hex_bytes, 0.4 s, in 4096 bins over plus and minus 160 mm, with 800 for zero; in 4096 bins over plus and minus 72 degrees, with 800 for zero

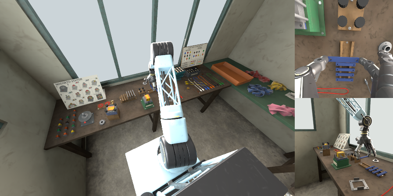R 56 827 900, 0 100 1, -37 -1 93, 91, tips 0 -59 176, 30 105 171, 0 55 178, -30 105 171. Camera 925, 0 76 65, 100 0 0

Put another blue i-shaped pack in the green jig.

A6B5366198008008008038008008008007C68238008008008007DB814
